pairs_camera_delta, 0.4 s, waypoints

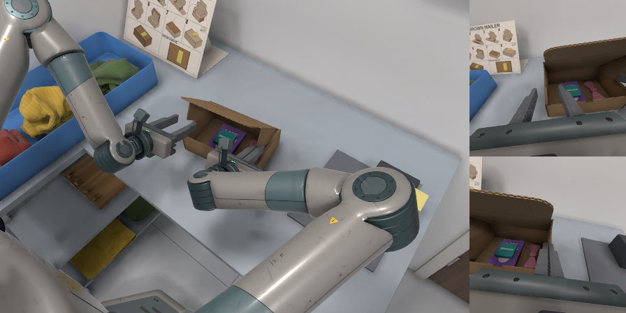R 63 -20 906, 47 -35 81, 85 41 -32, 2. L -145 -95 947, 47 -35 81, 86 38 -33, 54. Base. Camera 828, -3 -59 -81

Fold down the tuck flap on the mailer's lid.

R: position x=+0 y=+0 z=+0 rotation rx=+0.2 ry=+0.0 rz=+0.0 grip=-1 | L: position x=-41 y=-31 z=+2 rotation rx=-7.3 ry=-5.4 rz=+7.3 | base forward=+0 left=+0 turn_left=+0.0
